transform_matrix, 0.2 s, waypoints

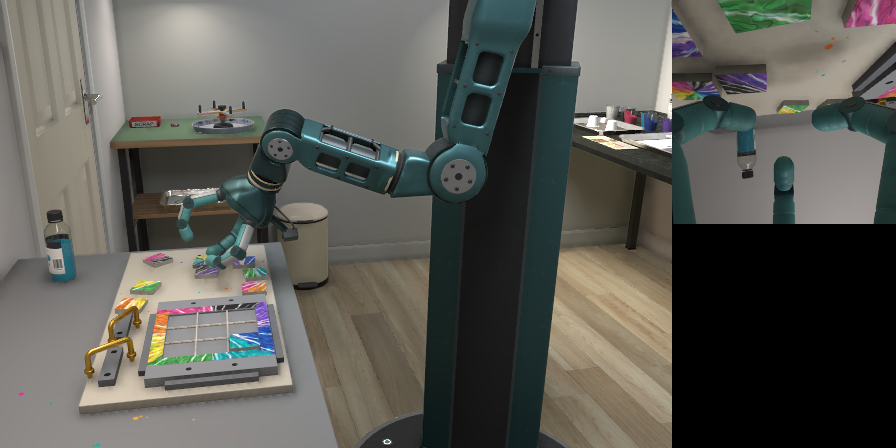R 211 -446 770, 41 -59 -70, 89 8 45, 50, tips 0 -33 139, 29 17 138, -29 17 138. Base. Camera 1083 68 1150, -90 -29 -32, -30 95 -1
matrix: 0.214 0.888 0.406 0.211 0.804 0.076 -0.589 -0.446 -0.555 0.453 -0.698 0.770; gripper: 0.050; thumb: 0.000 -0.033 0.139; index: 0.029 0.017 0.138; middle: -0.029 0.017 0.138
base: 0.000 0.000 0.000

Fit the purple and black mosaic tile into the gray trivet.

matrix: 0.471 0.813 0.342 0.207 0.734 -0.146 -0.663 -0.448 -0.489 0.564 -0.666 0.773; gripper: 0.051; thumb: 0.000 -0.034 0.138; index: 0.029 0.016 0.138
